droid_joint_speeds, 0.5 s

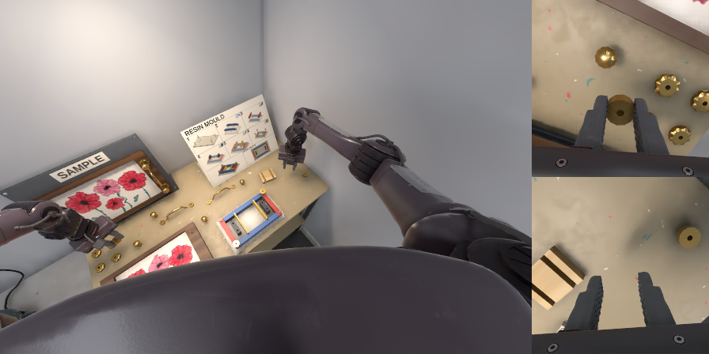R joints 60 17 -70 39 -72 -26 -58, 586 -179 92, 0 0 -100, -32 -95 0, 34. L joints 70 82 -113 83 -46 2 -39, 339 541 89, 1 0 -100, -75 66 -1, 24. Torso joints 945. Base. Camera 124 -5 791, 51 -7 -86, -13 -99 0

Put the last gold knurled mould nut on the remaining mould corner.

[0.00, 0.00, 0.00, 0.00, 0.00, 0.00, 0.00, 0.69, -0.06, -0.07, 0.15, 0.45, -0.11, -0.34, 1.10, 1.00, 0.000, 0.000, 0.000, 0.000]
